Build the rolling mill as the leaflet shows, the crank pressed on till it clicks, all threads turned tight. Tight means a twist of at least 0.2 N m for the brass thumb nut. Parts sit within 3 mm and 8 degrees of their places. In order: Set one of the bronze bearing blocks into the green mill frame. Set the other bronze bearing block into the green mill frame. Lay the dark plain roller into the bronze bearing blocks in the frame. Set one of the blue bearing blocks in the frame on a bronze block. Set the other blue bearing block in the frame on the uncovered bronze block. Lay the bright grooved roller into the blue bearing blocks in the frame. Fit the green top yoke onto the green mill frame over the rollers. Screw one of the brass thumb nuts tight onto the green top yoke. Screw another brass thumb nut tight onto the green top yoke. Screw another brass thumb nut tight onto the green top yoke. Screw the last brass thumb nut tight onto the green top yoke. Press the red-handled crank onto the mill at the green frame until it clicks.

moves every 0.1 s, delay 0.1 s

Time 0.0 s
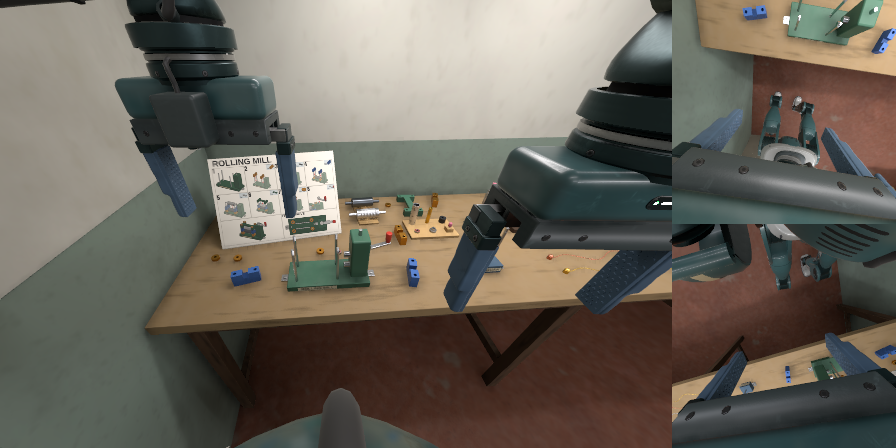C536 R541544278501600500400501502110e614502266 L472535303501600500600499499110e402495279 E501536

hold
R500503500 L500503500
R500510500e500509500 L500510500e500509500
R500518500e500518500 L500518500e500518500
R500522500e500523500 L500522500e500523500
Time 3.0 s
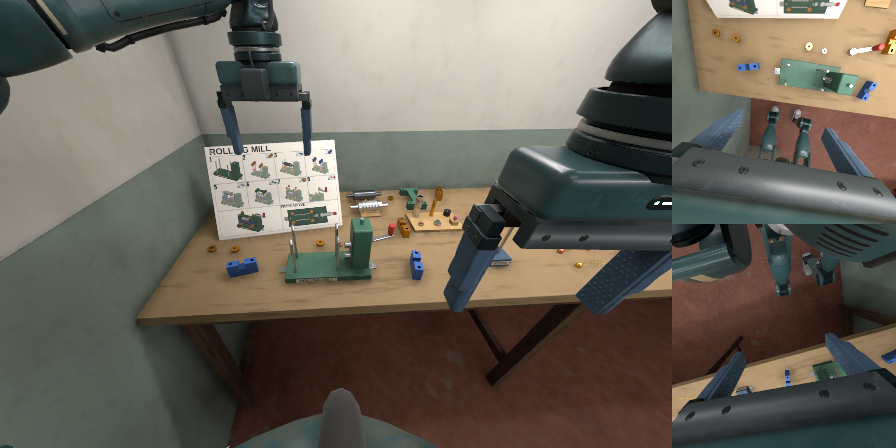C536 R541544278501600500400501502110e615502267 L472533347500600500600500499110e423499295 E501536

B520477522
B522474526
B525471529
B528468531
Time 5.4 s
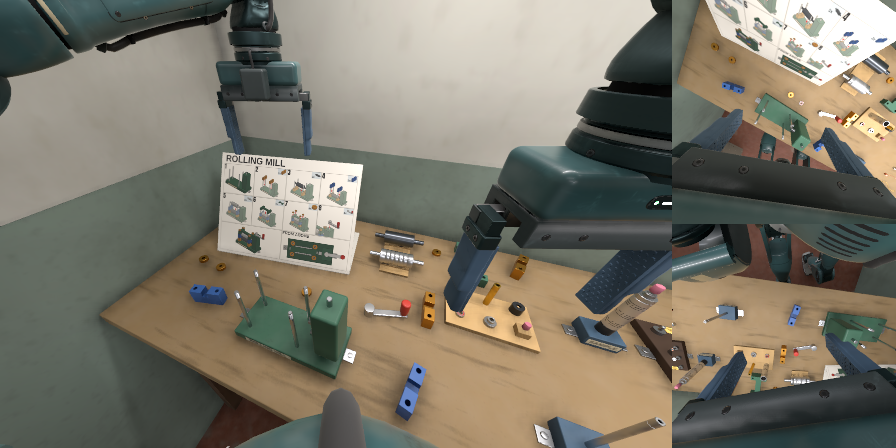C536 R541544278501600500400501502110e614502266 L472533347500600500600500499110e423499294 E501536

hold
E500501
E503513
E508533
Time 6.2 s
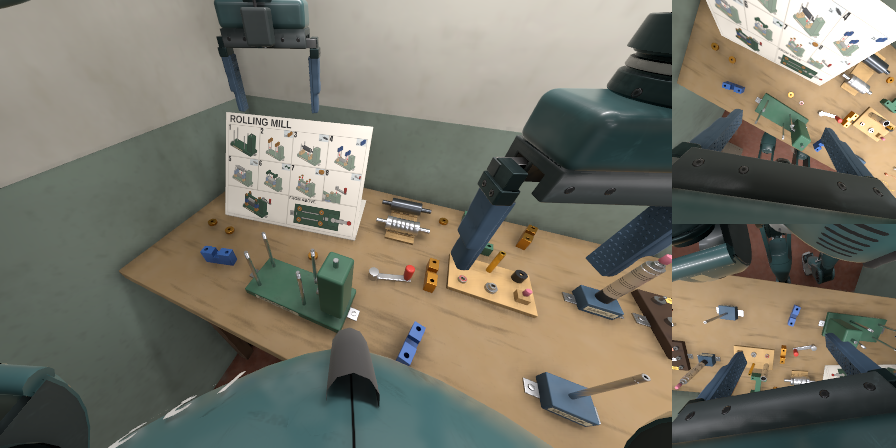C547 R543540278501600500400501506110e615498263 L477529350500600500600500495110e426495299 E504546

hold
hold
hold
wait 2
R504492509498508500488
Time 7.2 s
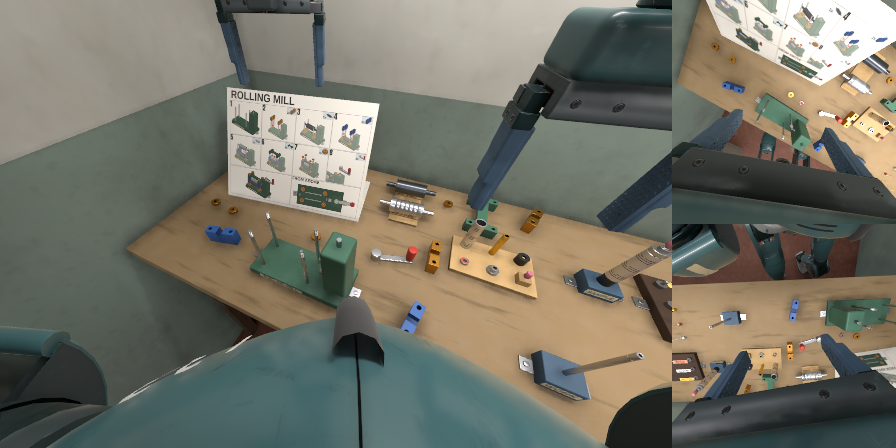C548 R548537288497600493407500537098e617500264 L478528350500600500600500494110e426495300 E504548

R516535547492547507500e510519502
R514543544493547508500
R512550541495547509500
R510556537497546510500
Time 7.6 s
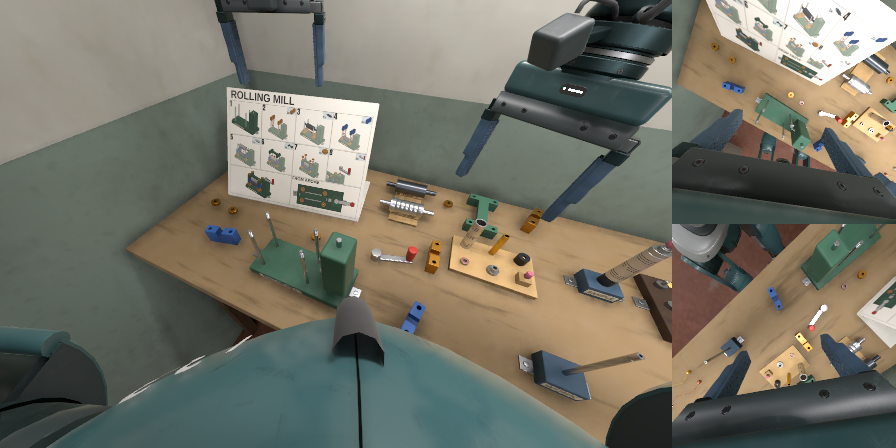C548 R554552308480597488452501587098e621509265 L478528350500600500600500494110e426495300 E504548

R508561533499544510500e514526492
R507564527500540509500e512524492
R505566522501536508500e510524494
R504567516502530507500e507524497
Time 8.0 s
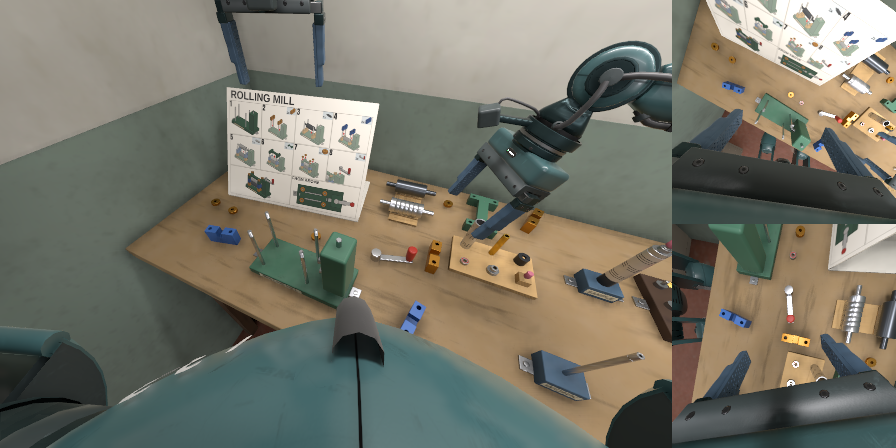C548 R557578321464593503511501599098e626520262 L478528350500600500600500494110e426495300 E504548

R502564511502523505500
R501552506502514503500e502522504
R500537502502506502500e502519502
R500519500
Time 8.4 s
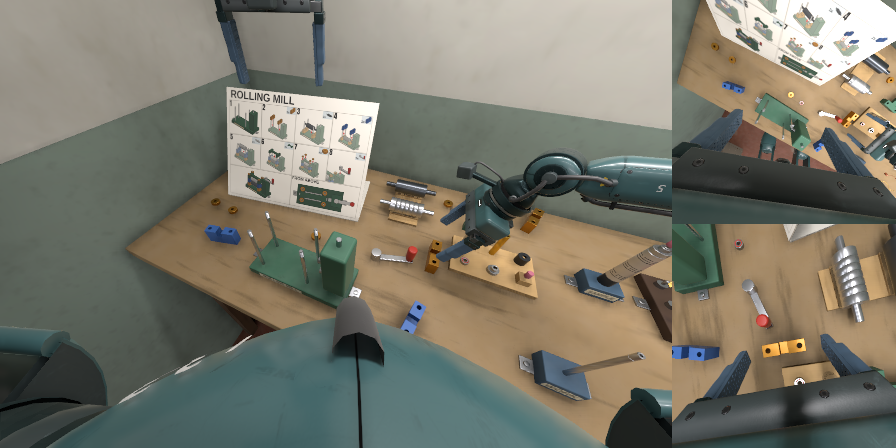C548 R558602325461591516539501592098e627529263 L478528350500600500600500494110e426495300 E504548

hold
R499500500
hold
hold
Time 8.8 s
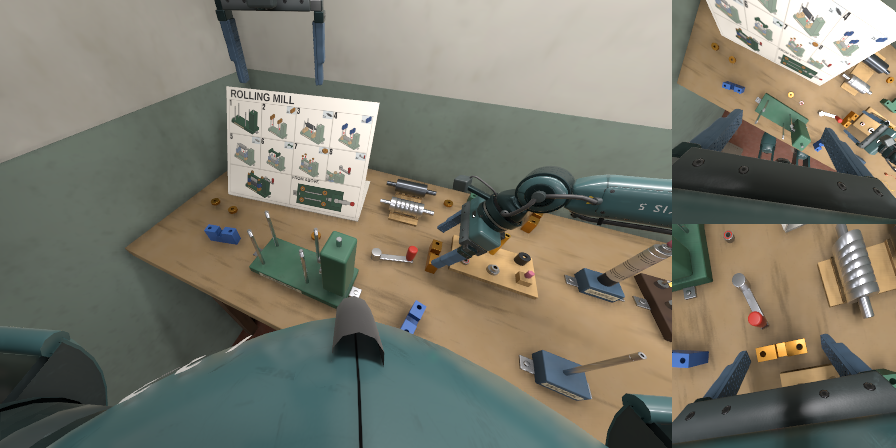C548 R558605325461590517540500592098e627529263 L478528350500600500600500494110e426495300 E504548

hold
R497507498
R494514496500501500500
R495519497
R498519499
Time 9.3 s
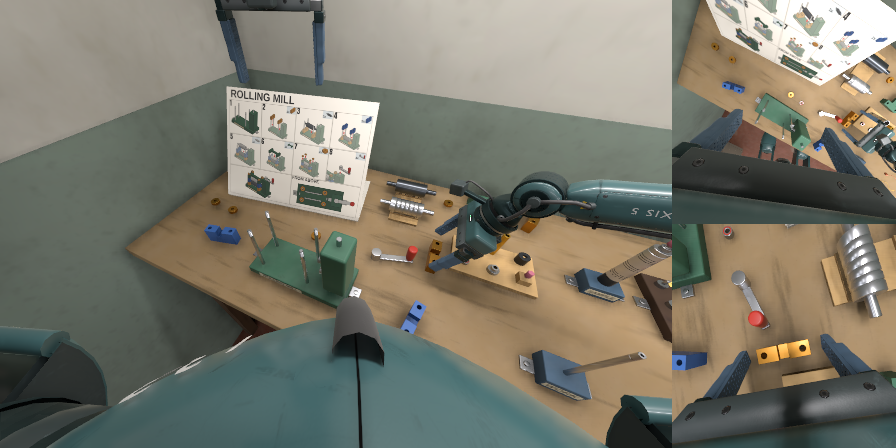C548 R556609324461590517540500592098e626531265 L478528350500600500600500494110e426495300 E504548

R500517500
R500512500
R500506500
hold
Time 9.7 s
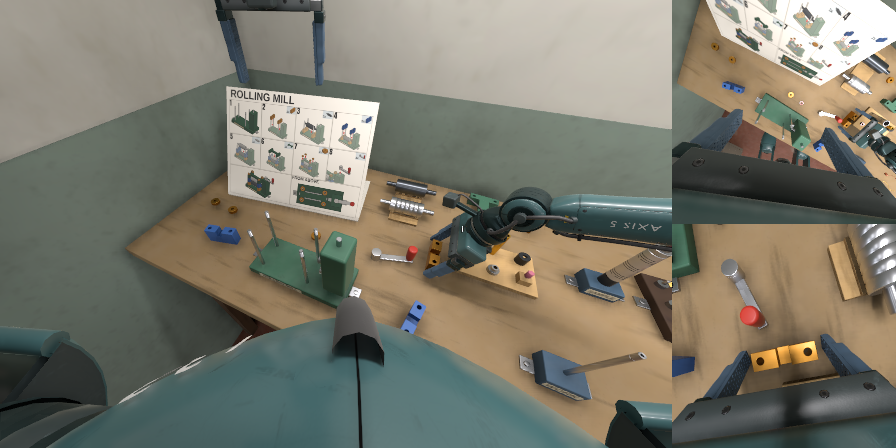C548 R556615324461590517540500591098e626533267 L478528350500600500600500494110e426495300 E504548

hold
R500500500500500499467
hold
hold
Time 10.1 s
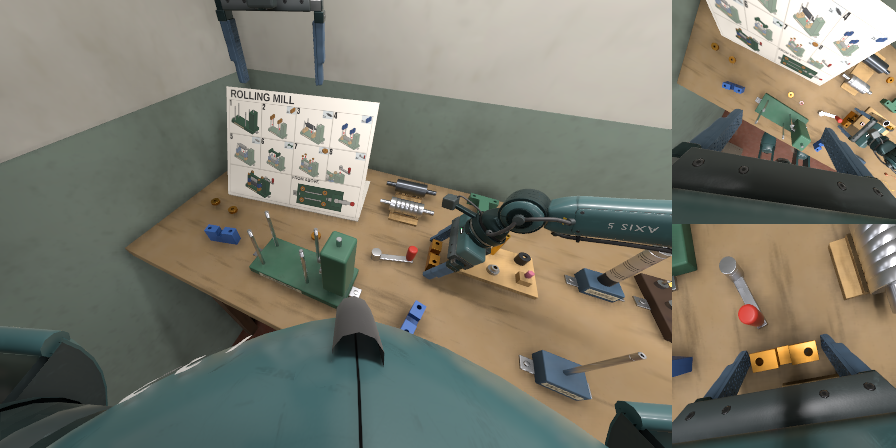C548 R556615324462591517540500591088e625532267 L478528350500600500600500494110e426495300 E504548

hold
hold
hold
hold
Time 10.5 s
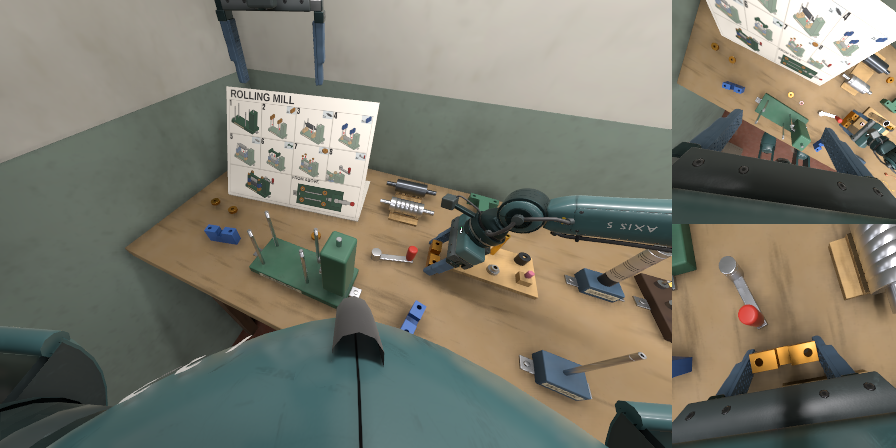C548 R556615324462591517540500591076e625532267 L478528350500600500600500494110e426495300 E504548

hold
R500485500
R498469500
R490451501e502481493
R481442500500500501500e498479499
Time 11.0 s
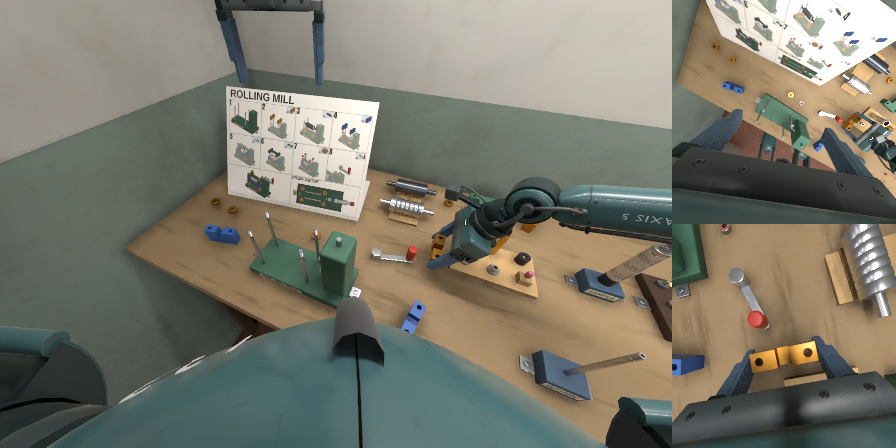C548 R555604324462591517540500592076e626529265 L478528350500600500600500494110e426495300 E504548

R471440500e491475508
R462445500
R453452500
R448458500
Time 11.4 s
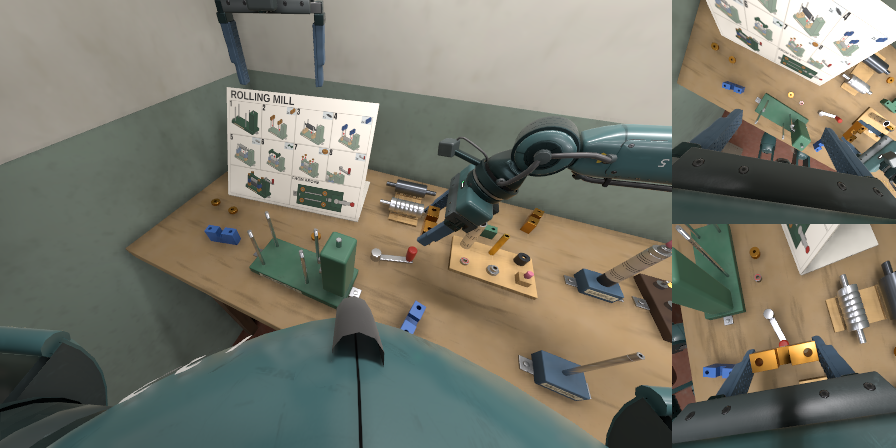C548 R540582323462591517540500592076e620518271 L478528350500600500600500494110e426495300 E504548

R444464499e466471530
R441468499e461471530
R439473499e455474530
R438477499e452478528
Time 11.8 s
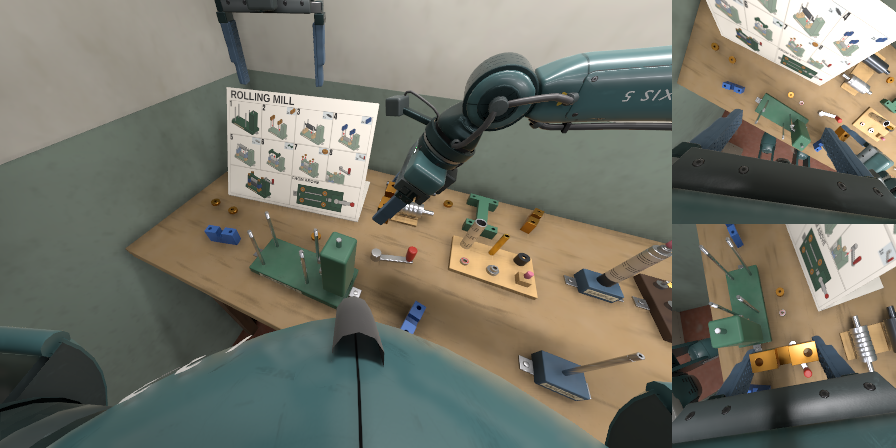C548 R515569323462591517540500591076e604507284 L478528350500600500600500494110e426495300 E504548

R436482499e447481526
R435487499e444484523
R434494499e442489520
R435501499e440495517
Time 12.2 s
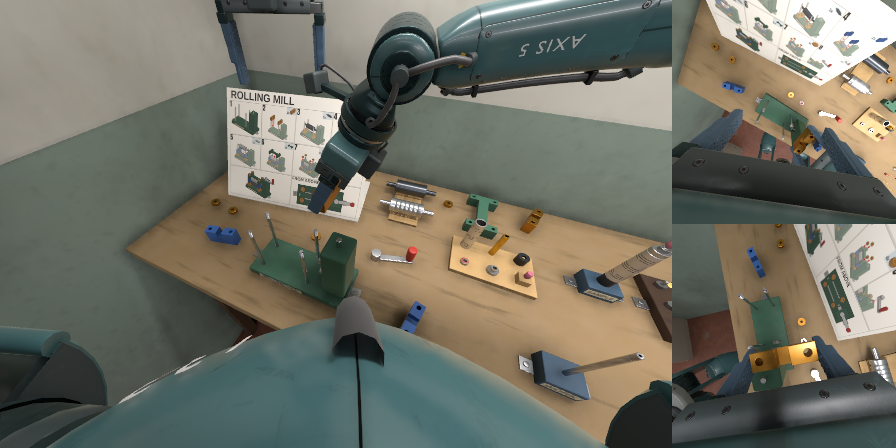C548 R488564323462591517540500591076e580500294 L478529350500600500600500494110e426495300 E504548

R440513499500500501500e443503515
R449523500e449509512
R467528501
R484526501
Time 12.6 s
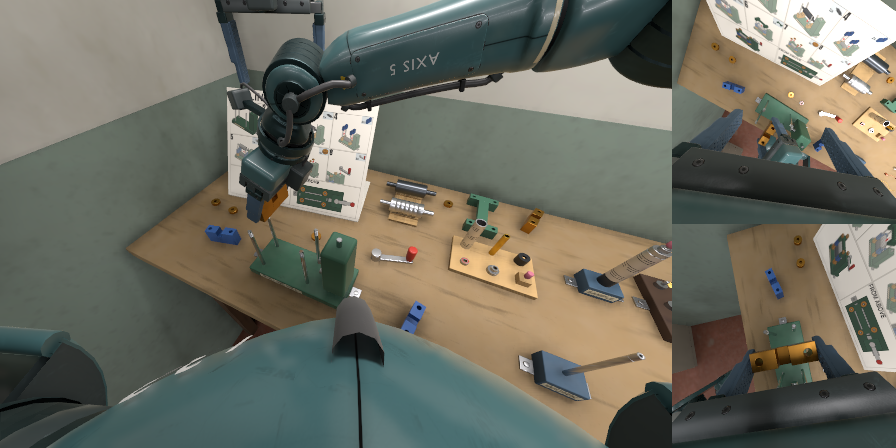C548 R467572322462591516540500591076e559502299 L478528350500600500600500494110e427495300 E504548

R497515501
R501505501
hold
hold
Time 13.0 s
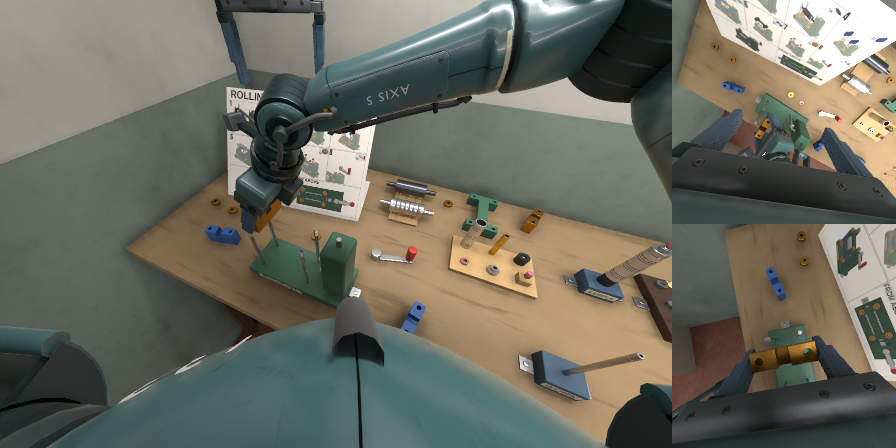C548 R465576322462591517540500591076e557504300 L478528350500600500600500494110e426495300 E504548

R491505504
R483510507501500501500
R484511506
R490509504
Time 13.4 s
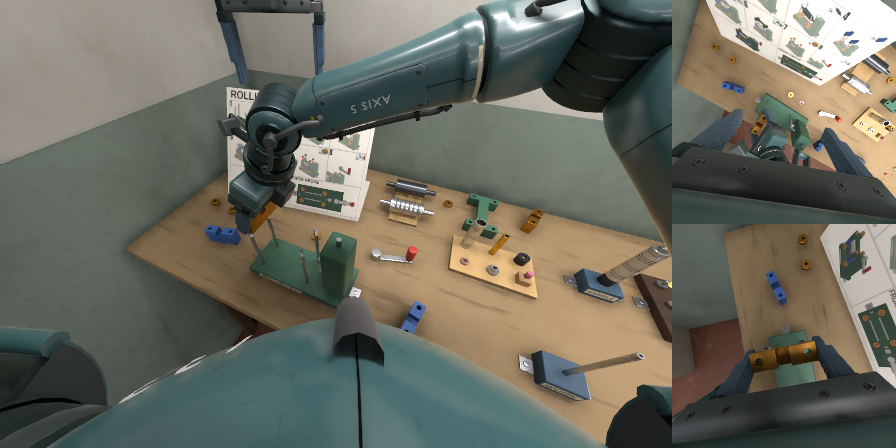C548 R460580324461590517540500591076e552507301 L478528350500600500600500494110e426495300 E504548

R496508502
R499508500
R500505500
hold
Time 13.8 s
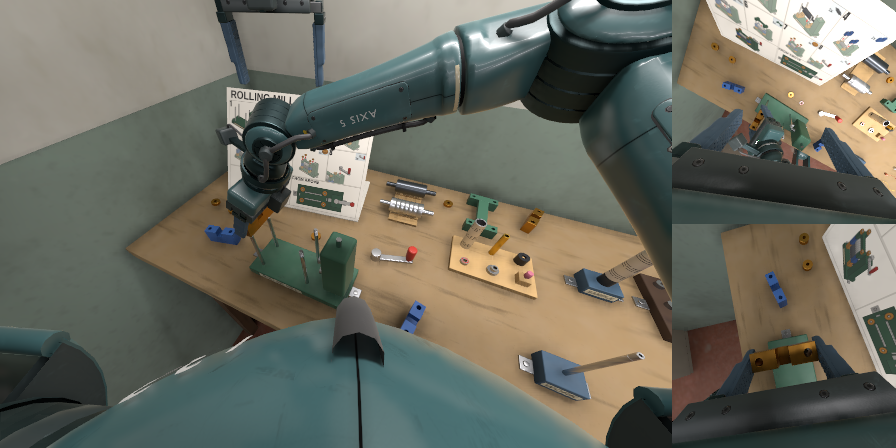C548 R459583325461590517541500591076e550509302 L478528350500600500600500494110e426495300 E504548

R500499500500500501500
hold
hold
R500502501498500499500
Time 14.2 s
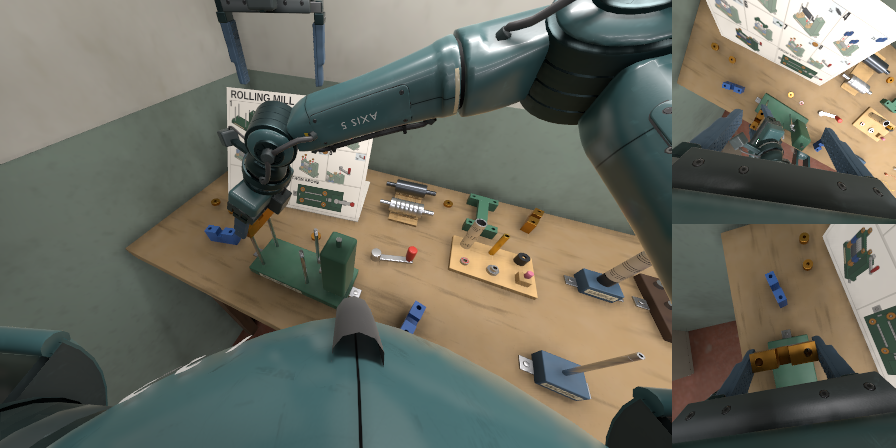C548 R459583325460590517541500591076e550509302 L478528350500600500600500494110e426495300 E504548

R500505501495500498500
R500509501
R500511501
R500507502
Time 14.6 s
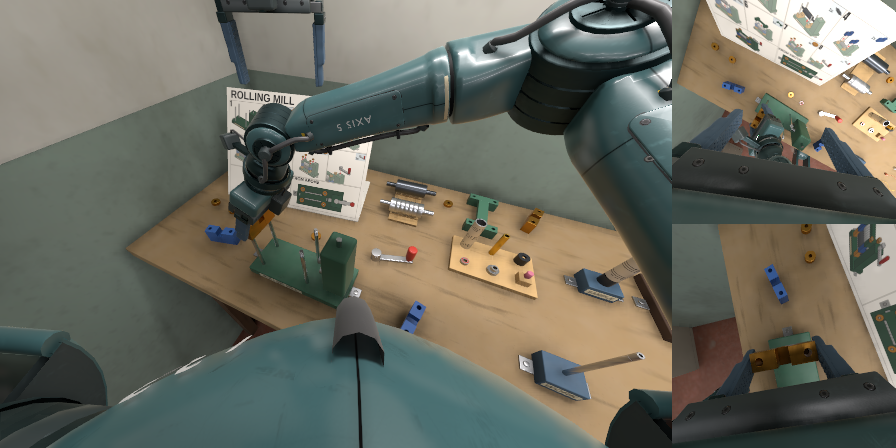C548 R459586325462592513541504591076e549513303 L478528350500600500600500494110e426495300 E504548

hold
R500500502
hold
R500502502
R500514501503500501500
R500527500505500502500
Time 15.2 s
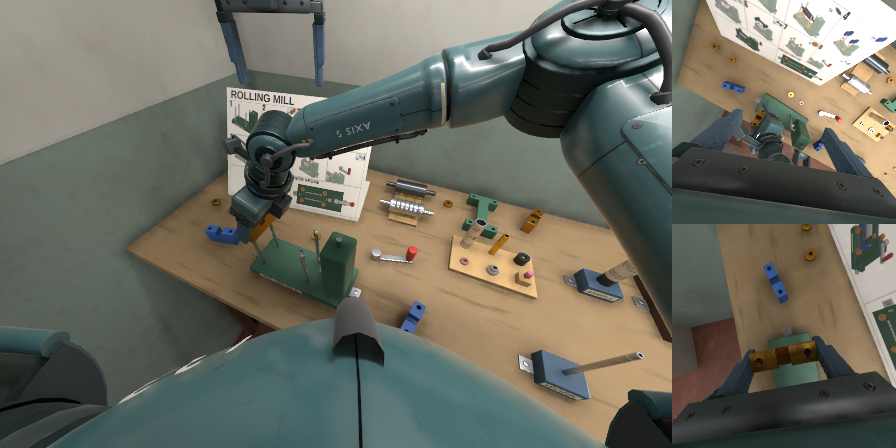C548 R459589325462591515541502591076e549513303 L478528350500600500600500494110e426495300 E504548

R500536500
R501538500
R501536500
R500530500e490513502
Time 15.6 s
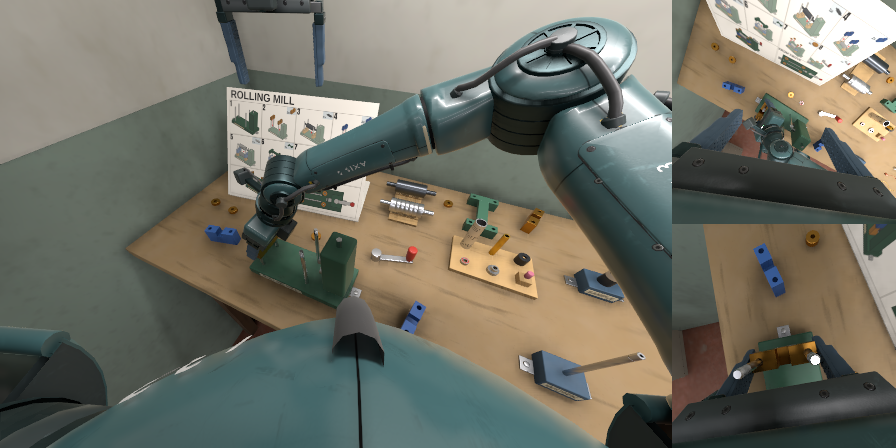C548 R459605325461590517541500591076e546520305 L478528350500600500600500494110e426495300 E504548

R500522500
R501514500
R501506500
hold
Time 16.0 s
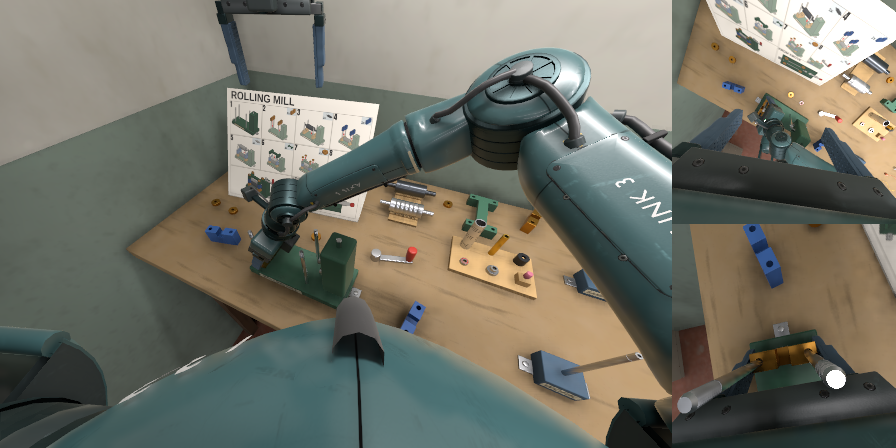C548 R459611325460590517541501591076e544523305 L478529350500600500600500494110e426495300 E504548

hold
R500499500500500500500
hold
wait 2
R500500501500500500514 L501484500
